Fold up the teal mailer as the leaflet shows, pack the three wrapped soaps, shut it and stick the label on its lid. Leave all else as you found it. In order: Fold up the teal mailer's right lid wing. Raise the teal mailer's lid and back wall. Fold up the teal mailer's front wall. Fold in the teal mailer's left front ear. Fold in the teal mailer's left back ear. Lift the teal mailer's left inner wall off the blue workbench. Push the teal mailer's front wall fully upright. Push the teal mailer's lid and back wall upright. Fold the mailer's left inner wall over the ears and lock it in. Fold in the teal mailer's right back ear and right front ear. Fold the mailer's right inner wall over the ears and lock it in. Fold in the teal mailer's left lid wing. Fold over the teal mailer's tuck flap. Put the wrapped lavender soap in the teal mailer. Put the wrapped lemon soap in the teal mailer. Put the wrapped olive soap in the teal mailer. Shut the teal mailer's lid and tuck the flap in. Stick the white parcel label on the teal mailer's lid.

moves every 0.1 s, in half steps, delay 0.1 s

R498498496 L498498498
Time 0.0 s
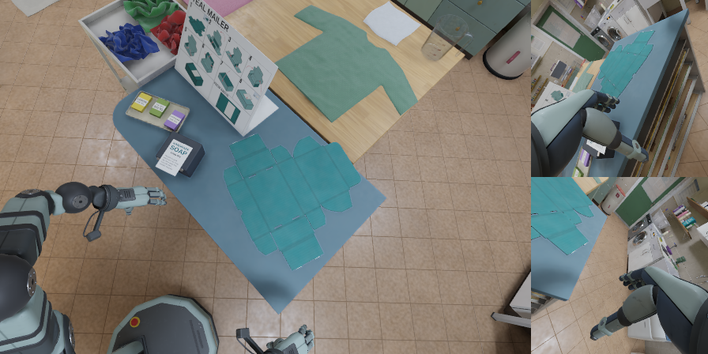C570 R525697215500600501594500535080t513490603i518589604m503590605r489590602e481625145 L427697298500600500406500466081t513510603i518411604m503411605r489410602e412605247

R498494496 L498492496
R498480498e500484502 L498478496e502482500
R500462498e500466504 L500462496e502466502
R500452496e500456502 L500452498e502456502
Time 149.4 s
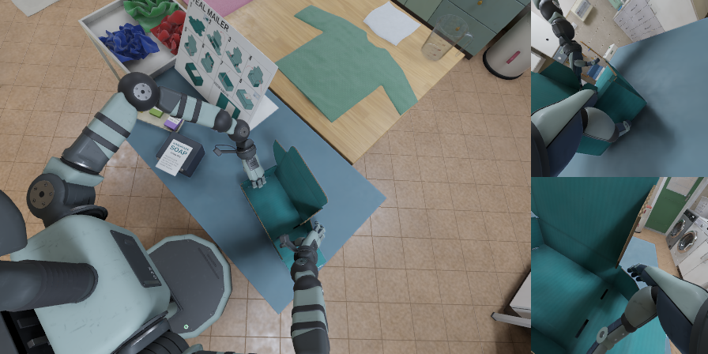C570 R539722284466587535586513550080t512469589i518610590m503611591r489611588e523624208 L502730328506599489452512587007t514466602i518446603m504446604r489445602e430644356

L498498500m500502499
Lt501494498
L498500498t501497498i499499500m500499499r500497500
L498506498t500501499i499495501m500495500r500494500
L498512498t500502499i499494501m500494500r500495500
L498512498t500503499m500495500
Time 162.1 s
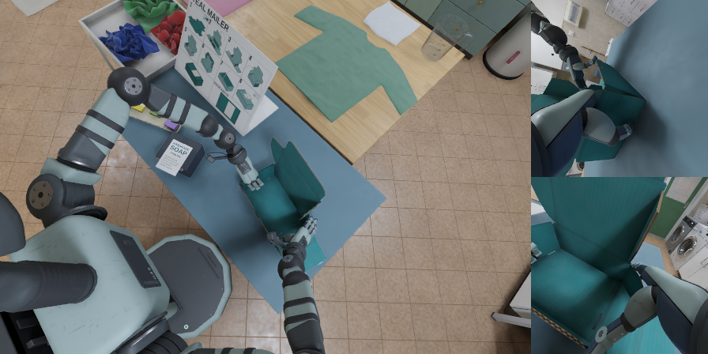C570 R532724287468587537585509552080t514468589i517620582m502632583r485621582e523624211 L502733329532595502455514588018t514471602i518440603m504441605r489439602e425643359

R486506501 Li500502500
R488506501500496500500
hold
hold
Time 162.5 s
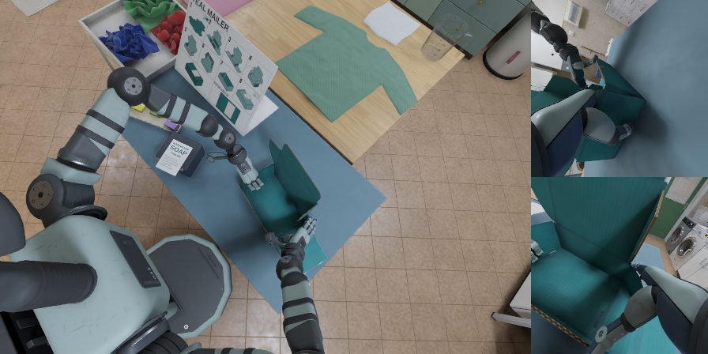C570 R531724286469588537585508552080t514468589i517620582m502632583r485621582e523624211 L502733329532595502455514588018t514471603i518441604m504441605r489439602e425643359

Rt493503503i503500499m501500500
Rt488508507i506500499
Ri508500499 Lt498490497
Ri510499502m501500499 Li500501501
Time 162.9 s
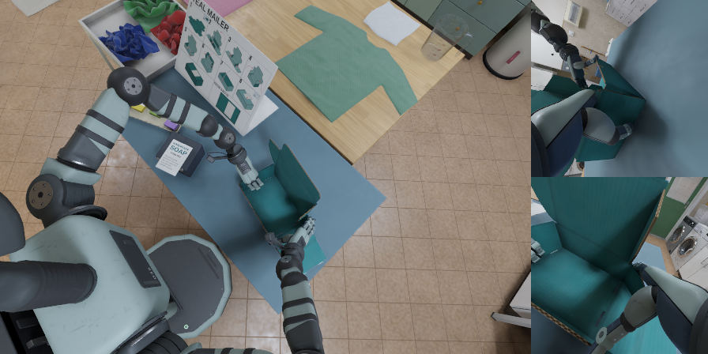C570 R530723286467587536585510552080t510471593i519622579m503631584r485621582e523624211 L502732329532595502455514588018t514471603i518441604m504441605r489439602e425643359

R496508502500496498500i510495506m501502497
R498510504i509495506m501504494
Ri505494507
Li500501499
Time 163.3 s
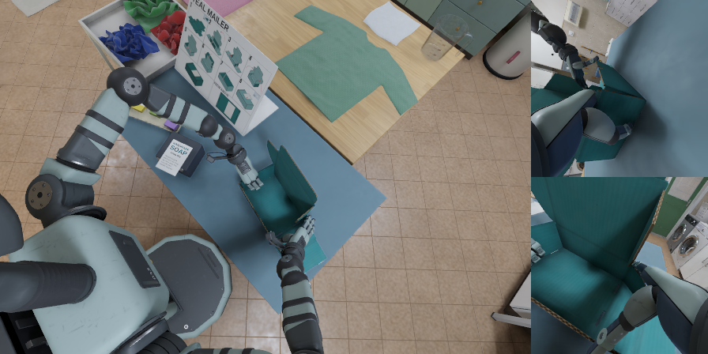C570 R531723287467587536585511552080t509472594i523622580m504632582r485621582e522624212 L502733329532595501455514588018t514471603i518441605m504441605r489439602e425643359

Ri493497503m500499501
R494510500i490498501 Lt499491496
Ri489500499
Ri491502495m500504495
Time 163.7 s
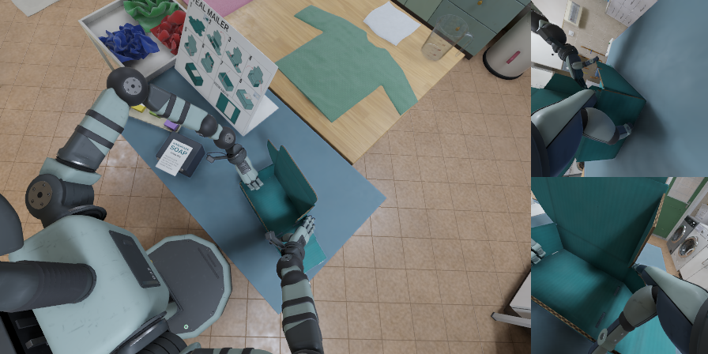C570 R530723287468588536584509553080t508473594i515621580m503630585r485621582e522624212 L502733329532595501455514588018t514471602i518440604m504441605r489439602e425643359

Ri495504494
Ri502504495m502504494
Ri508498504m501499502 Lt500491497
Ri508496506 Li500502499
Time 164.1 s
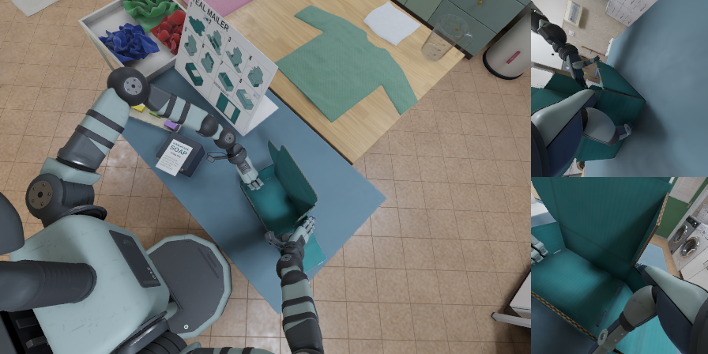C570 R530723287467588535584510553080t508473594i516624577m503632581r485622582e522624212 L502733329532595501455514588018t513471602i518440604m504441605r489439602e425643359

R500508498504500496500i505496506m501499501
R500506500504500494500i504496505m501498502
R500504500504498494500i504497503m500498502 Lt500491497
R498504500504498494500 Li500501500
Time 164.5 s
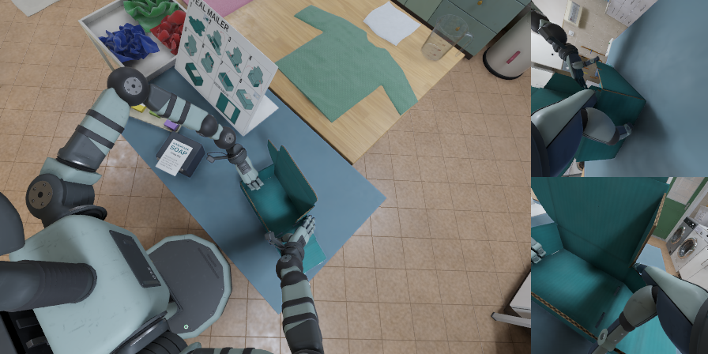C570 R531723287469588537585508553080t508473594i520621581m504630585r485621582e523624211 L502733329532595501455514588018t514471602i518441603m504441605r489439602e425643359

hold
Lt500492497
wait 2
R500508498500500498500 Li500501500
R500506496498504500500
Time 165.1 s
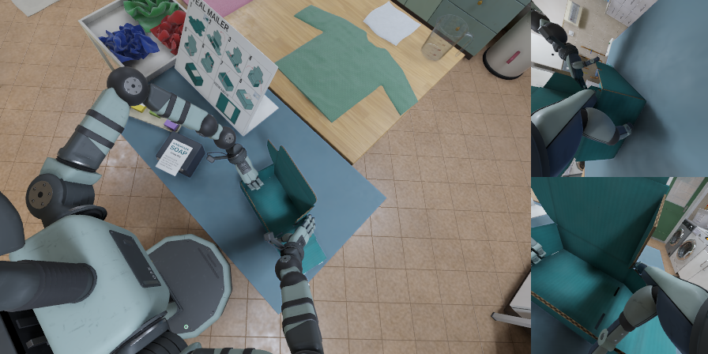C570 R531723287469588537585508552080t508473594i521620581m503629585r485621582e523624211 L502732329532595502455514588018t514471602i518441604m504441605r489439602e425643359

R500506494498506502500
R498506494500506502500i496499501
Ri493497504
Ri490496504
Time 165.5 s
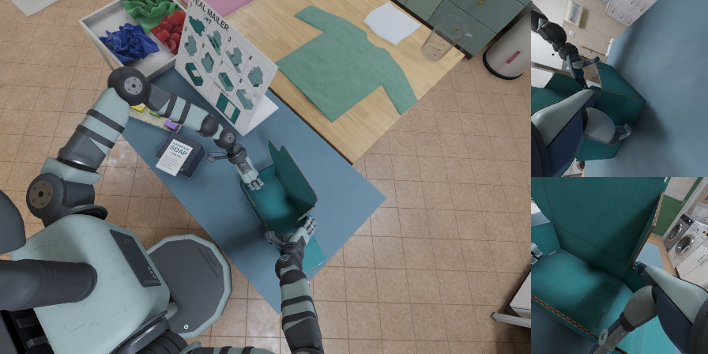C570 R531723287469588537587510549080t506474594i520620581m503629585r485621582e522623212 L503732329532595501455514588018t514471602i518440604m504441605r489439602e425643359

Ri491495504
Ri493495504
Ri497497503 Li500502500
hold
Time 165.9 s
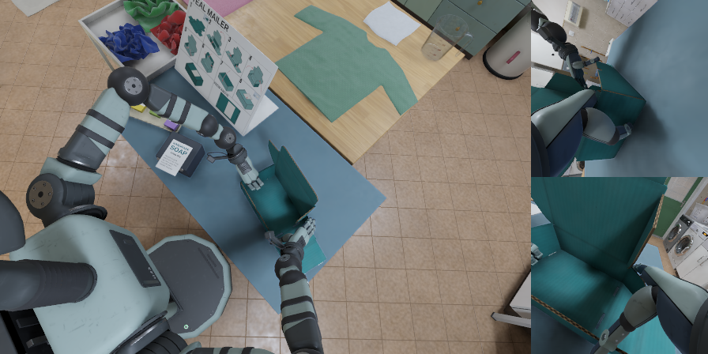C570 R531723287469588537587509549080t505474594i515619583m503629585r485621582e522623212 L502732329532595501455514588018t514471602i518441604m504441605r489439602e425643359

Lt499504502i500496502m499502501r500503500
L498498500t499506502i500496501m499504501r500505500
L496498502t499506502
L494498506t500492498i500507499m500502499r500503500
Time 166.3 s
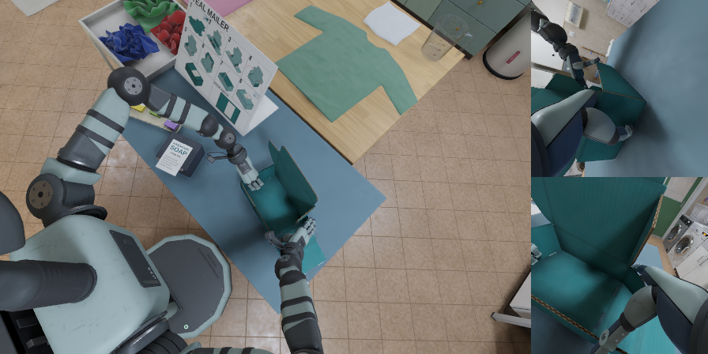C570 R531723287470588538587509549080t506474595i515619583m503629585r485621582e522623212 L502732329532595501456514589024t513476604i518437605m503442606r489443602e424643359

L494498506500498500500t502477491i500515497m500505497
L494498506t504467483i499521494m501509495r500505499
L494498504t504475486i499515495
Lt504477488i499515495m500509497r500505499
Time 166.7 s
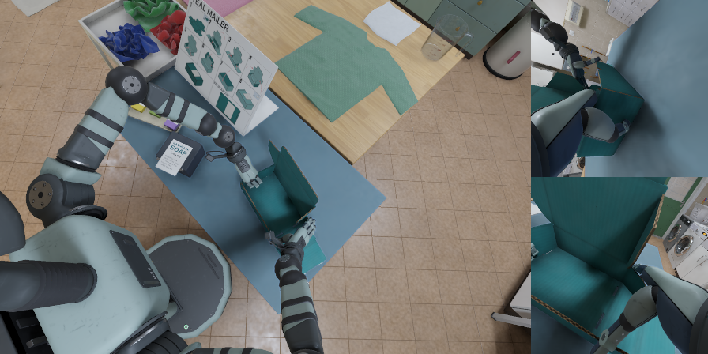C570 R531723287470588537587509549080t505474595i515619583m503629585r485621582e522623212 L501732330532595501455514588004t513463601i517447604m504446603r489446602e424643359

R498506496 L498498500500500498500t503479489m500508498
Lt503478488i500514495m500508498r501504499
Lt504476487i500515494m501509497r501504499
Li500516494
hold
L498502500t503480490i499513495m500508497
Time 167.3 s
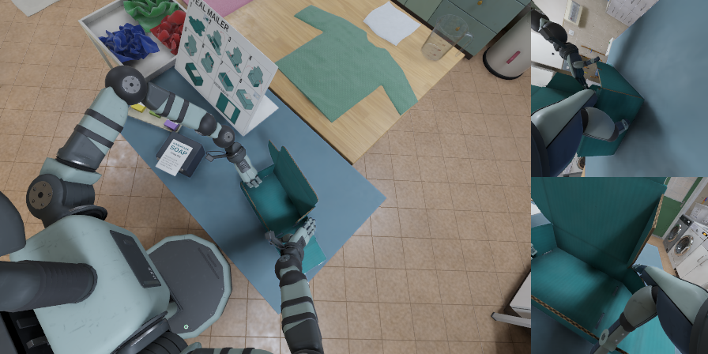C570 R531723287470588538587509549080t506474595i515619583m503629585r485621582e522623212 L502732330532595502455514588004t513463602i518448604m504447604r490447602e424643359

L498506500t502483492i499511496m499507498
L498512500t502485494i499510497m499506498r500503499
L498514500t502487494i499509497m500505498
L498520500t501488495i499508498
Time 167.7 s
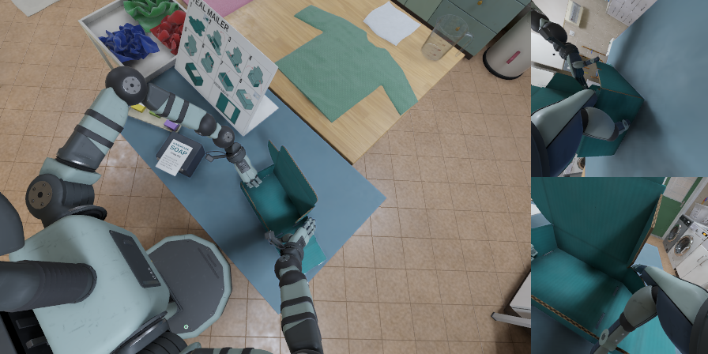C570 R531723287470588538587509549080t505474595i515619583m503629585r485621582e522623212 L502733330533594501455515588004t513464602i518448604m503448605r490447602e424644359

L498526502i499507497
L496532502i500506498m500504499
Ri506501499 L496536502t502488495r500502500e502530504
Ri510502498 L496540502t502489496e506528502
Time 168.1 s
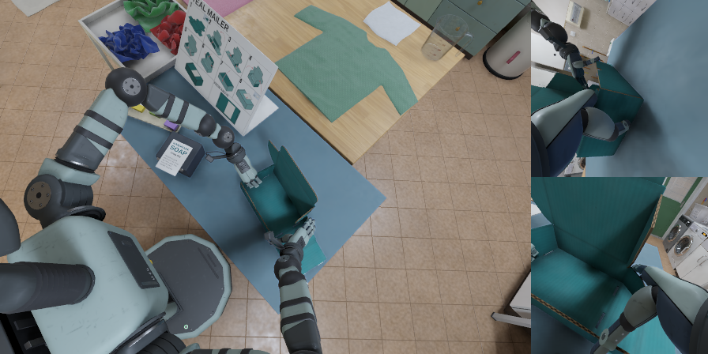C570 R531723286470588538587509549080t506475595i516620582m503629585r485621582e522623212 L502733330534594501455515588004t513465602i518448604m503448604r490447602e424645360

Ri511502497 Lm500503499e508524499
Rt496502501i510500499
Rt494504501i504498501 Lr500503499
Ri497497503 Lt502489496i499505499
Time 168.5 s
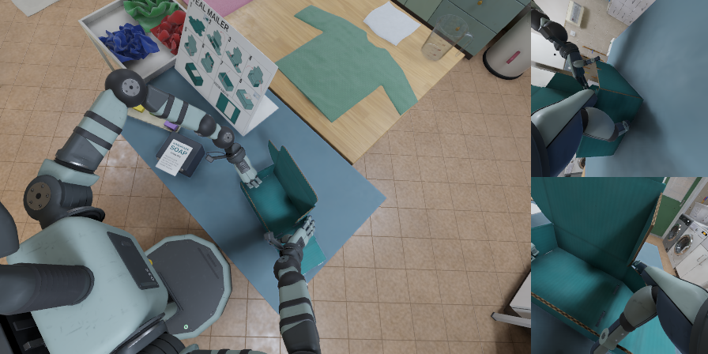C570 R530723286469588537587509549080t505477597i527622580m503629585r485621582e522624212 L502733330533594501455515588004t513465602i518448604m503448604r490447602e424645360

Ri489496505
Ri489496505
Ri489496504
Ri489495504 L496540502t503482492i500510497m500506498
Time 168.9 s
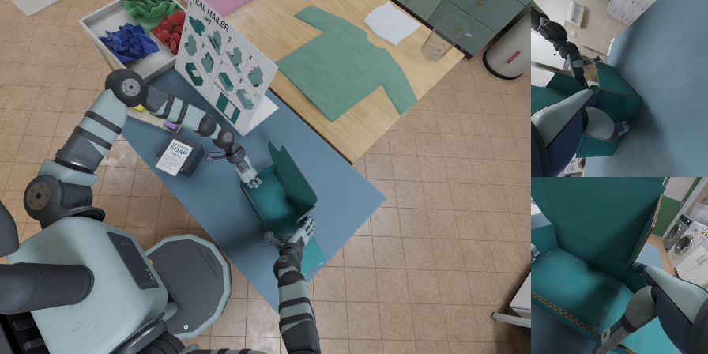C570 R530722286470588538587509549080t504476596i518620582m503629585r485621582e522624212 L502733330533594501455515588004t512465602i517448604m503448604r489448602e424645360

Lt503480491i500511496r501504499
L496542502
L494544502t504480490
L494546502r500504499
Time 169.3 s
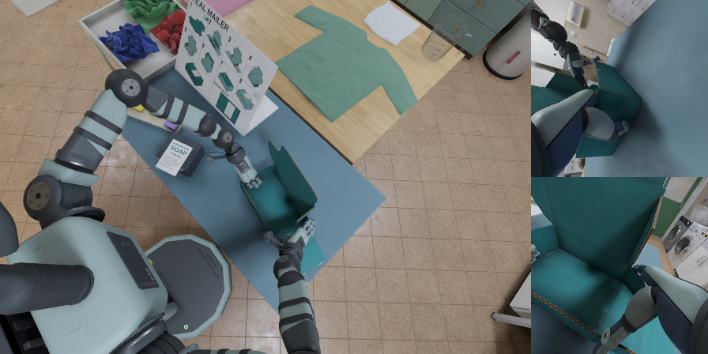C570 R530722287470588538587508549080t503476596i513619582m503629585r485621582e522624212 L502733330534594501455515588004t512464602i518449604m503448604r490448602e424645360

hold
hold
hold
hold
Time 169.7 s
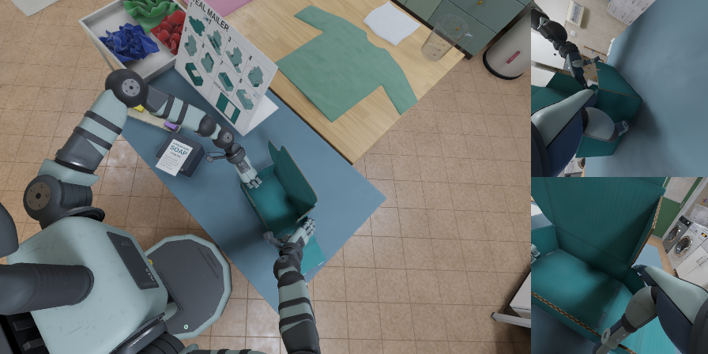C570 R530722286470588538587508549080t503476596i513619582m502629585r485621582e522624212 L502733330533594501455515588004t512464602i518449604m503448604r489448602e424645360

hold
L496536502t502489496i500506498m500503499r500502499
L496528500t500499500i500501500m500501500r500501500
L496520500t500501500i500499500m500499500r500499500
L498512500
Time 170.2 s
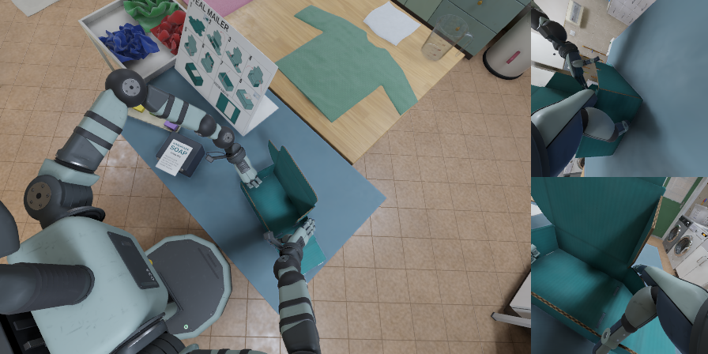C570 R531722287470588538587509549080t504476596i512619583m502629585r485621582e522624212 L502733330533595501455515588006t512466602i518448605m503447605r489447602e424645360

L498504500t500501500i500499500m500499500r500499500
L500498500500500502500i500499500m500499500r500498500
L500494498t500504500i500496500m500495500r500495500
L502492498498500504500t501514501i500490500m500490500r500492500
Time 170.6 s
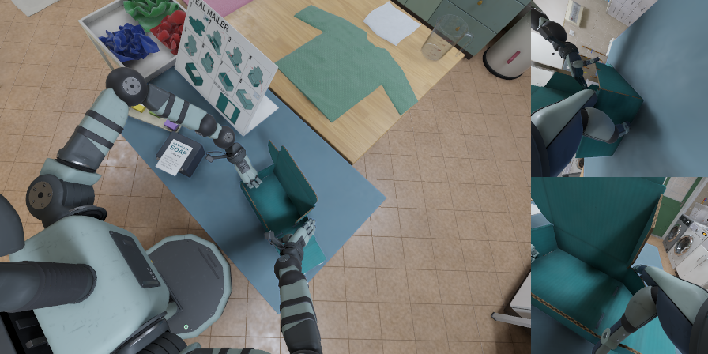C570 R531723287470588538587509549080t504476595i512618583m502629585r485621582e522623212 L502733330531595501454514588009t512467602i518446605m503446605r489445602e424644359

L502492498498500506500t501516502i500490500
L502494498496500506500t501512501i500492500m501496500
L500494498496500506500t500505501i500495500
L500494498497500508500t500502501i500500501
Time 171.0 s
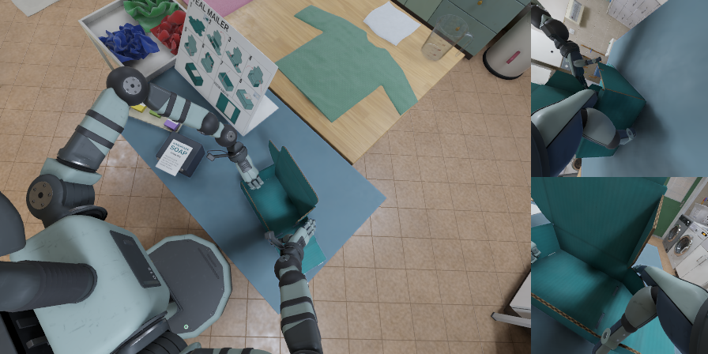C570 R531722287470588538587509549080t504476595i512618583m502629585r485621582e522623212 L502731330527596499454514588034t513482604i518434605m503437605r489438603e425643359

L502494498497500508500i500503501
L502496498499500508500i500504500m500501500
L500498498i500503500
Li500502500
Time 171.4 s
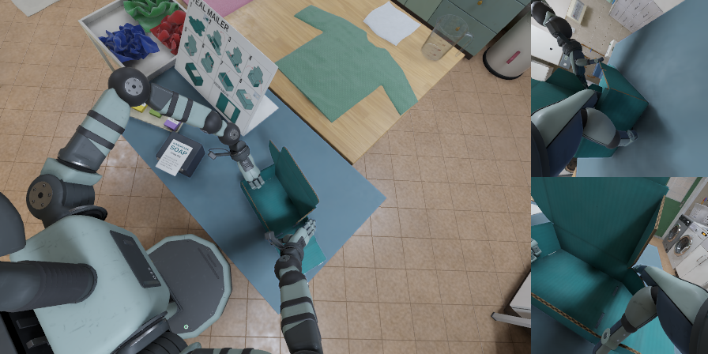C570 R531722286470588538587509549080t503476595i512618583m502629585r485621582e522623212 L502730329521598497453513587034t513483605i518437605m504437605r489438602e426642358

Li500502500
hold
Li500502499
Li500503499
hold
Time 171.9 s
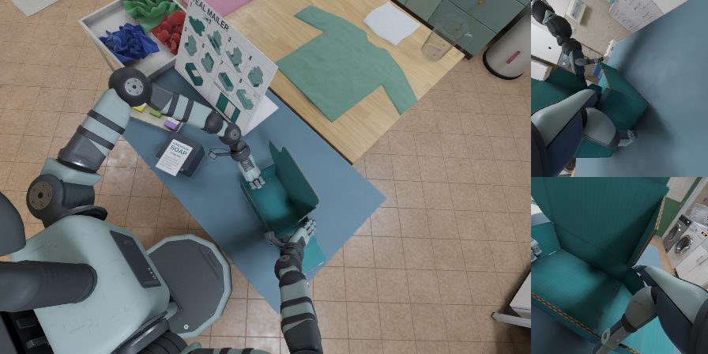C570 R531723286470588538587509549080t503476595i512618583m502629585r485621582e522623212 L502730329521598498453513587033t513483605i518438605m504437605r489438602e426642358

L500502500
Lm500501500
hold
Li499502500
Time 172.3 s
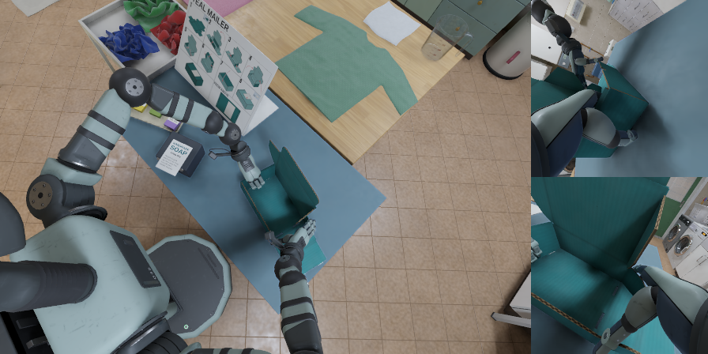C570 R531722286470588538587509549080t503476595i512618583m502629585r485621582e522623212 L502730329521598497453513587032t513483605i518439605m504438605r489438602e427642358

hold
L500500500500500496500
R498504498498500504500 L502502500503500488500i500501500
R498502498496500506500 L504506500507502481500
R498502498496500506500 L504506500509502479500
R498502496496500504500i510502499 L502504500507502483500
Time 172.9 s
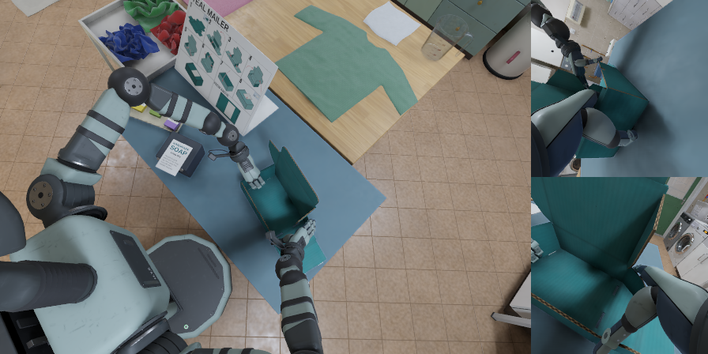C570 R531722287468587536587512549080t502477596i512619583m502629585r485621582e522623212 L503731329531595500455514588032t513483605i517439605m504438605r489438602e425643359

Ri511503498 L500502498i500500501
Ri511503497
Ri511500499
Ri508499501
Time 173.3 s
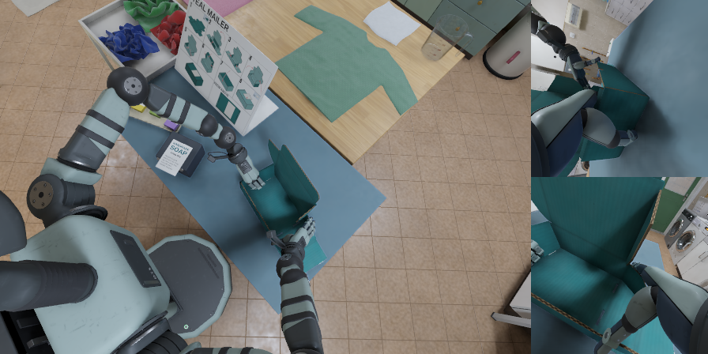C570 R531723286467587535587514548080t502478596i524623579m503629585r485621582e521622212 L504732329536593502456515589032t513483605i517438606m504438605r489438602e424643359

Ri502498502 Li500501499
Ri496497504m501500501 Lt500498500i500504499r500502500
R498498500m501499501 Lt500495499i500503499m500504500r500505500
R498498500500498502500i496497504 L494500500500498498500t500494500i500501500r500506500
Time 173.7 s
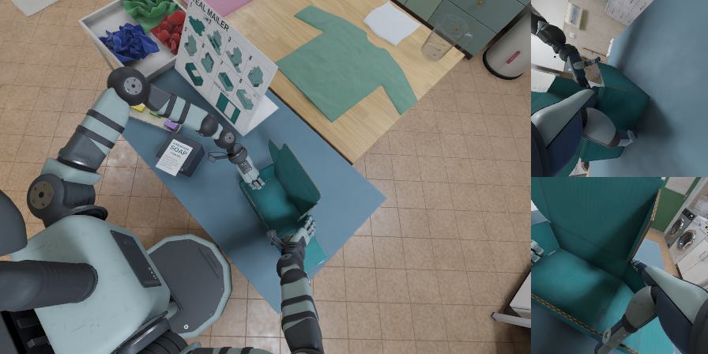C570 R531722286467587535587514548080t501478596i525622580m504630585r485621582e521622212 L504732329536593502456515589031t513482605i517439605m504439605r489439602e424643359

R498498498498498504500i496497504m501500500 L492500503498496498500t500495500m500504500r500506500
Ri496497504m501500500 L492500503t500496500m500505500r500506500
R498500498498500502500i496497504m499500500 L494500502t500496500m500499500r500501500
Ri496499501m499500500 L494500502t500496500m500499500
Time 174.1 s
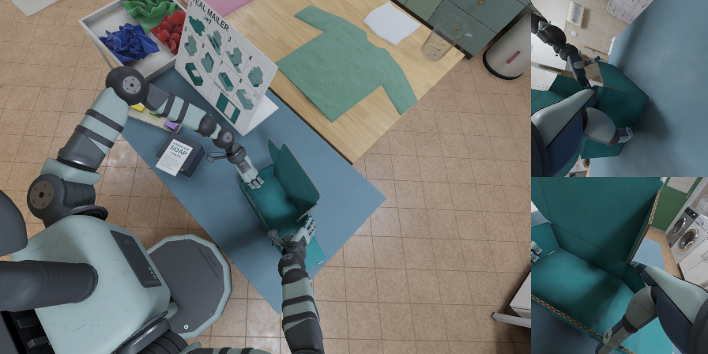C570 R531722286465587534586515549080t500478596i523621581m504629586r485621582e521622212 L503732330536593502455516588022t513476605i517440606m504443605r489445603e423644360

Ri496500499 Lt500496500m500498500
Ri496502498 L496500500t500496500
L496500500t500496500
Lt500496500
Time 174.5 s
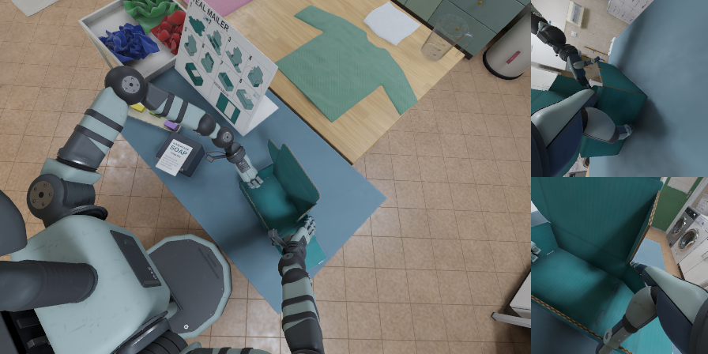C570 R531722286465587534586515549080t500478596i522622580m504629585r485621582e521622212 L502732330536593502455516588019t513472605i517440606m504441605r489443603e423644360

Ri496502498 Lt500496500
Lt500496500
Rm500500499 L498498500t500498500i500501500r501502499
Ri500498503m500501499 Lt500496498i500504499m500502499r501503499
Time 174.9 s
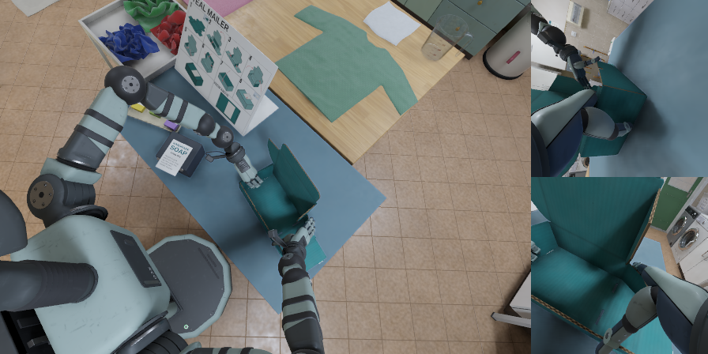C570 R531722286464587534586516549080t500478596i517623578m504629585r485621582e521622212 L502732331536593502455516588016t513469605i517440606m504441605r489443603e422644360

Ri502497503m499500499 L498500500t500492497i500506499m500503499
Ri502497504m500500501 Lt501490496i500507499m500504499
Ri503496504 Li500505499
Ri504499502m500499501 Lt501491496r500502499
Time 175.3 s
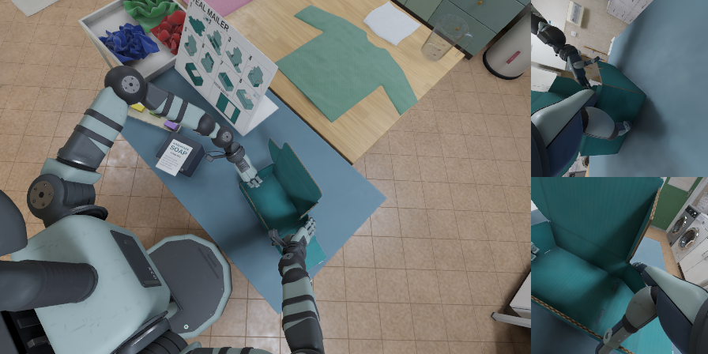C570 R531722286464587534586516548080t500478596i519622580m504630584r485621582e521622212 L502732331536593502455516588009t513466604i517445605m504444604r490445602e422644360

Rm500501498 Lt501491497m500501500
Ri503499502m500501498
Ri501496504m500499500 Lt500493498i500501500
Ri500497503 Lr500500501
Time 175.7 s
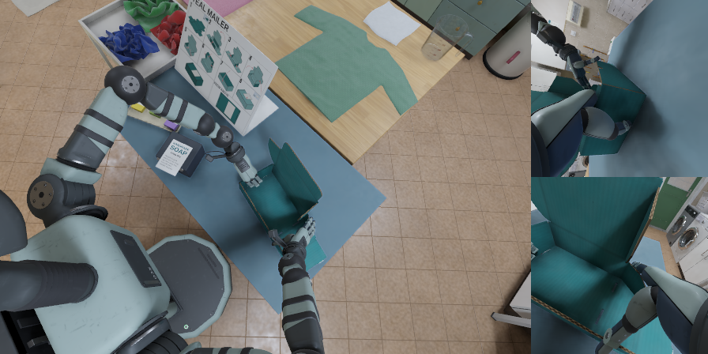C570 R531722286465587534586516548080t500478596i521622580m504630583r485621582e521622212 L502732331536593502455515588008t513466604i518446604m504445604r490446602e422644360

L498498498t500494498
L498498500i500501500
Lr500502499
L498504500
L498508498
